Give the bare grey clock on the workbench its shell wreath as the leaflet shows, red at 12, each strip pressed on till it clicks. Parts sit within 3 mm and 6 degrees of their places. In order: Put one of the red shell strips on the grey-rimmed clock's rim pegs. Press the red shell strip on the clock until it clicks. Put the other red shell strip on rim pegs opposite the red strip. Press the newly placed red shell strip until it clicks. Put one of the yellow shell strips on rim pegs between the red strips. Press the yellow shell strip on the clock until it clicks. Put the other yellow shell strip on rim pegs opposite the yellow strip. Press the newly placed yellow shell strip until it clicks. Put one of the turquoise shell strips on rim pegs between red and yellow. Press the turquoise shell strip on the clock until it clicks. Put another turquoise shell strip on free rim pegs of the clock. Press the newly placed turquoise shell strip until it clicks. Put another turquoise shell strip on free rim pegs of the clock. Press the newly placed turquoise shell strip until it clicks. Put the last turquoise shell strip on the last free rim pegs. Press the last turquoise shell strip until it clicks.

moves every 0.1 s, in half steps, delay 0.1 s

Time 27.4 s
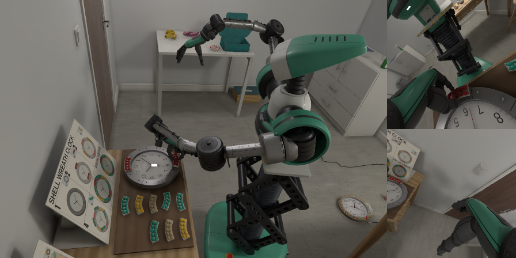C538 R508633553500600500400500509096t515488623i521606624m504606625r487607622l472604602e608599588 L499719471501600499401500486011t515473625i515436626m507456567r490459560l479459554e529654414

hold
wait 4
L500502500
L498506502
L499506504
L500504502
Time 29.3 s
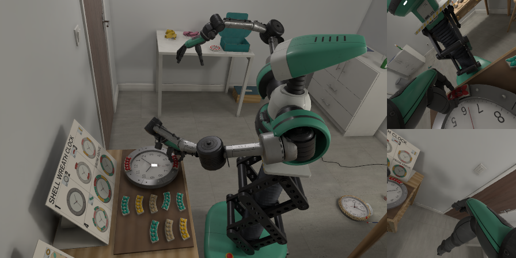C538 R508633553500600500400500509096t515488623i521606624m504606625r487607622l472604602e608599588 L498723472500600499401500485010t516472625i515437625m507456567r490459560l479459554e530656416

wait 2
Lt500496499i500503499
Lt500499500i500501500
L500498500t500501500i500499500
L500496500t500502500i500498500
L500494500t500503500i500498500
L502492500t500503500i500497500
L502490500t500501500i500498500m500500502r500500502l500500502
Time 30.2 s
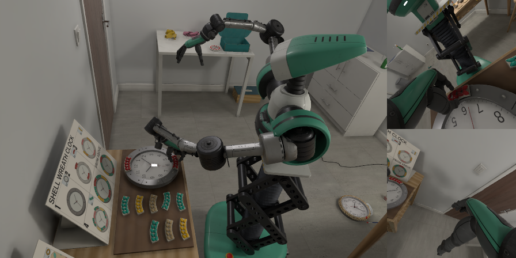C538 R508633553500600500400500509096t515488623i521606624m504606625r487607622l472604602e608599588 L498722472500600499401500485015t515475625i515434626m507456567r490459560l479459554e530656416

L500488500t500499500m500500505r500500503l500501504
L500488500t500494500i500505500m499500507r500501506l500502506
L500488500t500488500i501511500
L500490498t500495499i500504499l501500502
L500492498t500499500i500502500
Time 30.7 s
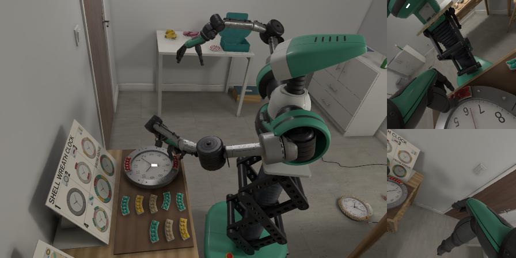C538 R508633553500600500400500509096t515488623i521606624m504606625r487607622l472604602e608599588 L498719472500600499401500485003t516467624i516440625m506457574r490460566l479461560e529655415

Lt499497500i500503500
L500500500t500496499i501504499
L500502500t500499500i500501500
L500504502t500499500i500501500
L500506500t500496499i500504499m500500499r500500499l500500499
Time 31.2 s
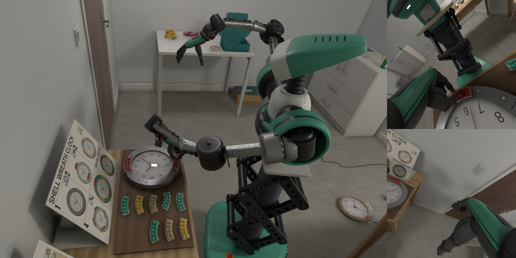C538 R508633553500600500400500509096t515488623i521606624m504606625r487607622l472604602e608599588 L498719472501600500401500485001t515465624i516442625m506456574r490460566l479461559e529655415

L500510500t500498500i500502500m500500501r500500501l500501500
L500510500t500496499i500503499m500500499r500500499
L502510500t500501501i500498501m500500501r500500501l500500501
L502512500t500498500i500501500
L502516500t500496499i500503499m500500497r500499498l500499498
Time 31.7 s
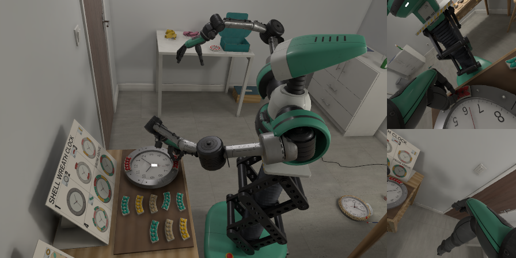C538 R508633553500600500400500509096t515488623i521606624m504606625r487607622l472604602e608599588 L498721472500600500401500485000t515462624i516445625m506456574r490460566l479461560e530655415

L502520500i500504499r500500497
L502524500
L502528500m500500497r500500497l500500498
L502530500m500500497r500500497l500500498
L500502500i500501500m500500497l500500498
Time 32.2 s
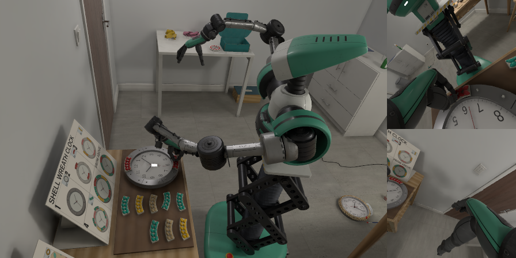C538 R508633553500600500400500509096t515488623i521606624m504606625r487607622l472604602e608599588 L498721472500600500401500485000t516461623i517447624m506456569r490460562l478460556e530655416

hold
Lr500499499l501499498
hold
hold
hold
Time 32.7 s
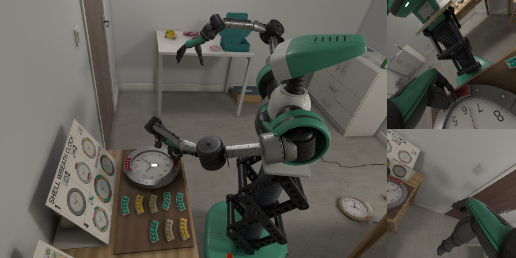C538 R508633553500600500400500509096t515488623i521606624m504606625r487607622l472604602e608599588 L498721472500600499401500485000t515460623i517447625m506456568r490459560l479459554e530656416

L502490500t500499500i500499500l500500501
L504478498t500507501i499492501m500500502r500500502l501501502
L504472483t500514501i499485501r500502503l500501504
L506476467t500516501i499484501m500500502r500502504l500501504
L509486440t500512500m500500502l500501504
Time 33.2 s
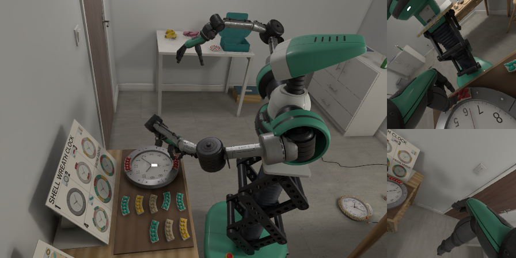C538 R508633553500600500400500509096t515488623i521606624m504606625r487607622l472604602e608599588 L499717469500600499401500485011t515471624i516435626m506456570r491460563l479460558e529654410

L512494418m500500502r500500502l500500502e508496416
L515500397500498498500m500500502l500500501e516494401
L516500387m500500502r500499501e523494396
L517502381m500500502e532494399
L519500381m500500502r499499501e536492405
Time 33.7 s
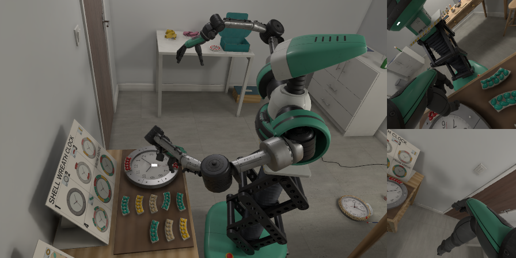C538 R508633553500600500400500509096t515488623i521606624m504606625r487607622l472604602e608599588 L503716443500600500401500485019t515477624i516430626m506456573r491460565l479461560e534653386

L518498383e541488412
L520500383m500500501e544488418
L517498381e547484426
L517502381500498500500
L518512383
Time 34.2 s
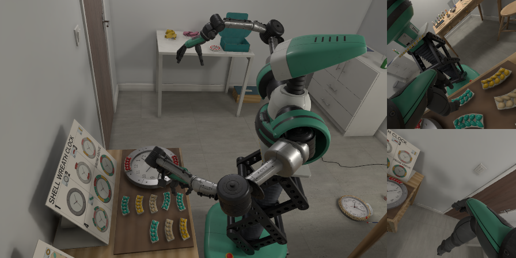C538 R508633553500600500400500509096t515488623i521606624m504606625r487607622l472604602e608599588 L508716409500600500401500484019t515477624i516429626m506457574r490460566l479461560e546650364

L518526387
L516530403498500498500
L511528424
L506522453
L503516473
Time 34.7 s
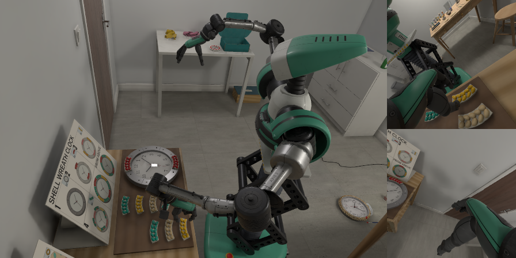C538 R508633553500600500400500509096t515488623i521606624m504606625r487607622l472604602e608599588 L511723390501600500401501484019t515477624i516429626m506457574r490460566l479461560e555649356

L503510490
hold
L500502500
hold
R500500500
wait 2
L498500502
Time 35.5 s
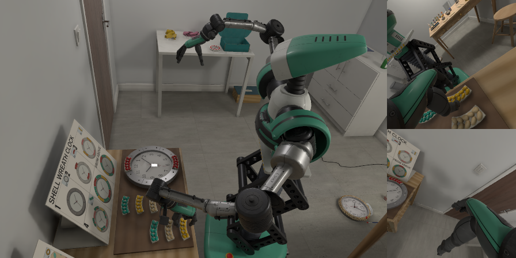C538 R508633553500600500400500509096t515488623i521606624m504606625r487607622l472604602e608599588 L511724389501600499401500484019t515477624i516429626m506457574r490460566l479461560e556650356

L496504502
L497508504
L497510504
L497510504
L496512502
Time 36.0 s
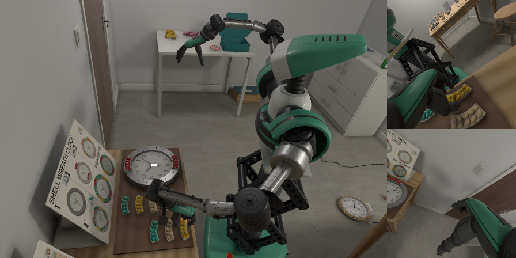C538 R508633553500600500400500509096t515488623i521606624m504606625r487607622l472604602e608599588 L510726390501600499401501484019t515477624i516429626m506457574r490460566l479461560e554651357

L498512500
L500510498
L502510500
L502512500
L500510500t500495500i500506499e496498502
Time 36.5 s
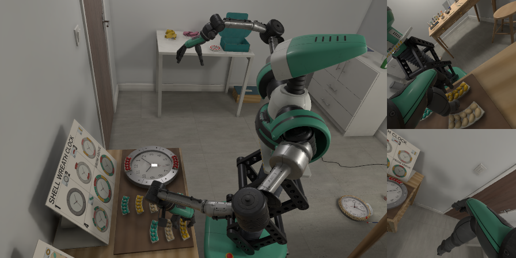C538 R508633553500600500400500509096t515488623i521606624m504606625r487607622l472604602e608599588 L510729390501600499401500484019t515477624i516429626m506457574r490460566l479461560e554652358

L500506500t500489500e494498503
Lt500490500e498496500
Lt500496500i500504500
Lt500499499i500503499
Lt500498499i500506499m500500497r500500497l500500497
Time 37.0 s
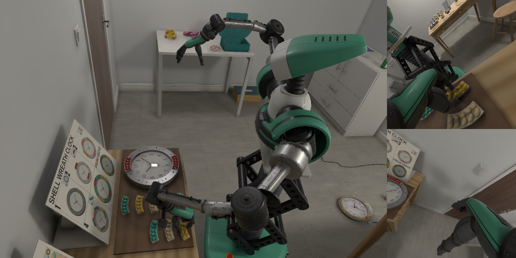C538 R508633553500600500400500509096t515488623i521606624m504606625r487607622l472604602e608599588 L510730390501600499401500484012t515472624i515434625m506457574r490460566l479461560e553651358

L500500500t500497499l501500497
Lt501494499i501506499m500500497
Li501506499m500500497r500500497l501499498
L500494500m500500497l500500498
L500482500m500500497r500500497l500500498
L497466506500494500500t500494499m500500497r500499498l500500498
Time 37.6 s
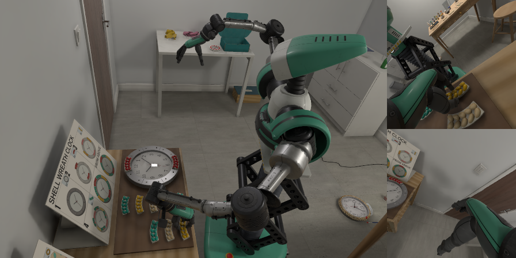C538 R508633553500600500400500509096t515488623i521606624m504606625r487607622l472604602e608599588 L510729390501600499401500484010t515471624i516435625m506456569r490460561l479460555e554651358

L488452516500486500500
L476446531500472500500
L464444549500456500500
L454456566500442500500
L445478577500432500500
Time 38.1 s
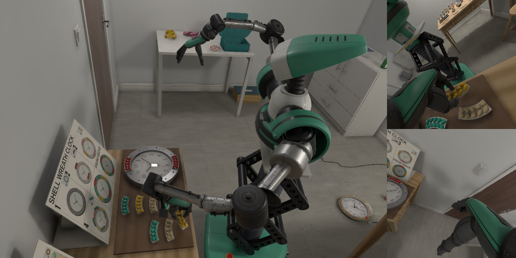C538 R508633553500600500400500509096t515488623i521606624m504606625r487607622l472604602e608599588 L503716399500600500411500455010t515471625i516435625m506456566r490459560l478460554e551649359

L442494582500428500500e477506525
L442500584500426500500e479506523
L440500586500424502500e484506518
L440502586500424502500
L440500584500424502500
